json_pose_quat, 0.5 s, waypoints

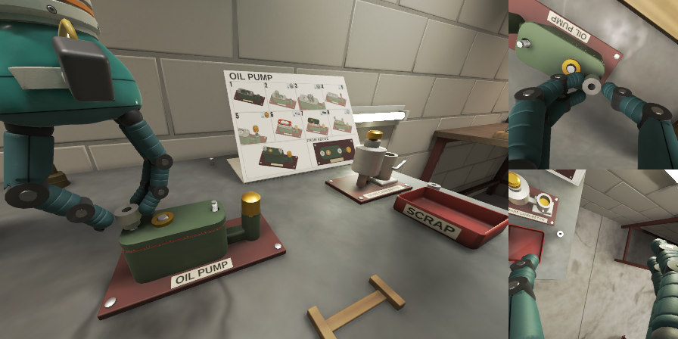R 475 -409 1133, 53 -20 -83, 52 -70 50, 126, tips 0 -75 146, 12 74 147, -12 74 147. L 349 135 915, 0 -4 -100, -73 68 -3, 19, tips 0 18 145, 12 -18 147, -12 -16 146. Base. Camera 198 -1 1021, 92 -1 -39, -2 -100 0
{"right": {"position": [0.475, -0.409, 1.133], "rotation": [0.197, 0.894, 0.337, 0.221], "gripper": 0.126, "thumb": [0.000, -0.075, 0.146], "index": [0.012, 0.074, 0.147], "middle": [-0.012, 0.074, 0.147]}, "left": {"position": [0.349, 0.135, 0.915], "rotation": [0.006, 0.399, -0.917, 0.021], "gripper": 0.019, "thumb": [0.000, 0.018, 0.145], "index": [0.012, -0.018, 0.147], "middle": [-0.012, -0.016, 0.146]}, "base": [0.000, 0.000, 0.000]}

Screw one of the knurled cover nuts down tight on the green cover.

{"left": {"position": [0.347, 0.132, 0.916], "rotation": [-0.005, 0.843, -0.537, 0.009], "gripper": 0.022, "thumb": [0.000, 0.020, 0.145], "index": [0.012, -0.019, 0.147], "middle": [-0.012, -0.019, 0.146]}}
